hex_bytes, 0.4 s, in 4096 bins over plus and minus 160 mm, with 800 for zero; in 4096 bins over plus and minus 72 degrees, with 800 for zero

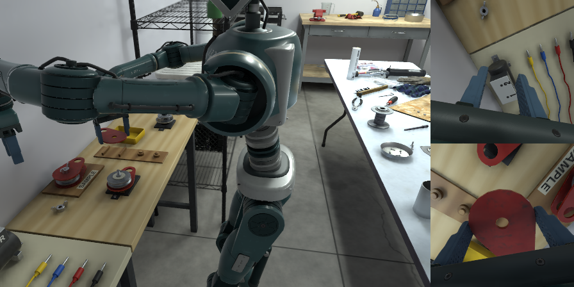R -360 545 1013, 0 100 0, -78 0 -62, 87. L -480 403 659, 0 100 0, 69 0 -73, 41. Base. Camera 669, 0 49 87, 100 0 0

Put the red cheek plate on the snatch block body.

B5091F8028037FCAFA4C6800800800800800800A17800800800
